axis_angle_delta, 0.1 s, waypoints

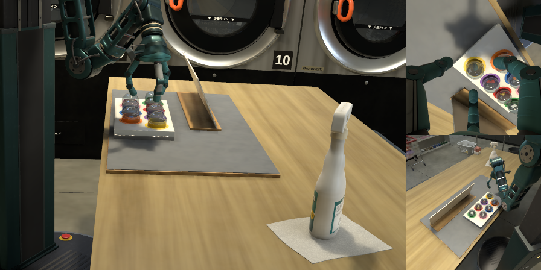R 370 -4 147, 0 1 -100, -78 62 1, 75, tips 0 -46 153, 40 23 153, -39 23 152. Base. Camera 1205 -1396 560, -41 86 -31, 89 45 8

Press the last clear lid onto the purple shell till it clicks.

position: 0.7 -2.2 0.7; rotation: -0.08 -0.06 1.00 5.2; gripper: 7.5; thumb: 0.0 0.0 0.0; index: 0.0 0.0 0.0; middle: 0.1 0.0 0.0
base: 0.0 0.0 0.0
